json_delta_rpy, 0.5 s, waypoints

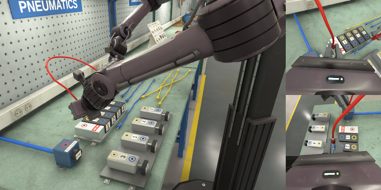R 465 -137 160, 23 70 -68, 92 -39 -9, 12. L 587 -19 145, 28 -71 -65, -91 -41 6, 12. Base. Camera 545 627 510, -23 -87 -43, -97 26 0

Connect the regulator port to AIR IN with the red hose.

{"right": {"position": {"x": -1.0, "y": 0.3, "z": 0.7}, "rotation": {"roll": 0.1, "pitch": -0.1, "yaw": 0.0}, "grip": 0.00}, "left": {"position": {"x": -1.0, "y": 0.2, "z": 0.6}, "rotation": {"roll": 0.1, "pitch": -0.1, "yaw": 0.0}, "grip": 0.00}, "base": {"forward": 19.3, "left": 17.8, "turn_left": 4.3}}
